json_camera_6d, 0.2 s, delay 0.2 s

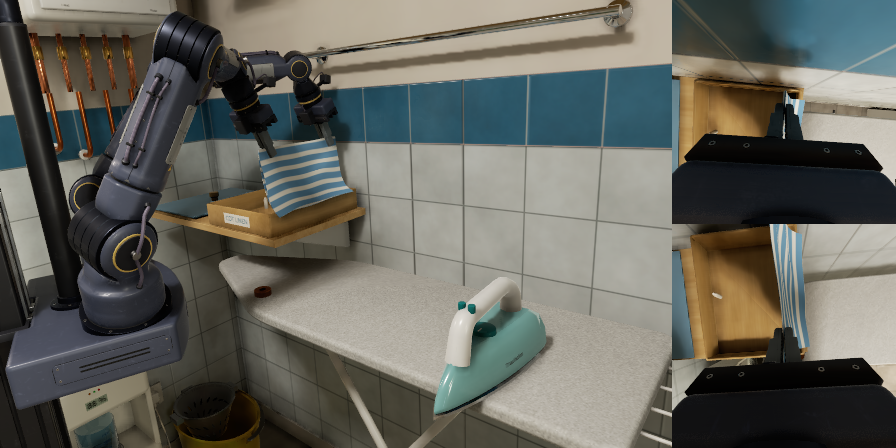R -165 -180 1210, 35 76 54, 74 13 -66, 3. L -22 -232 1361, 35 77 54, 74 12 -66, 3. Base. Camera 1354, -8 -96 -27
{"right": {"position": [-0.165, -0.180, 1.210], "rotation": [0.576, -0.633, 0.518, 0.739, 0.131, -0.661], "gripper": 0.003}, "left": {"position": [-0.022, -0.232, 1.361], "rotation": [0.572, -0.631, 0.524, 0.741, 0.124, -0.659], "gripper": 0.003}, "base": [0.000, 0.000, 0.000]}

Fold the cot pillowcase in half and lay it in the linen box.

{"right": {"position": [-0.189, -0.122, 1.253], "rotation": [0.582, -0.631, 0.514, 0.733, 0.133, -0.667], "gripper": 0.006}, "left": {"position": [-0.044, -0.175, 1.403], "rotation": [0.579, -0.629, 0.519, 0.735, 0.127, -0.666], "gripper": 0.005}, "base": [0.000, 0.000, 0.000]}
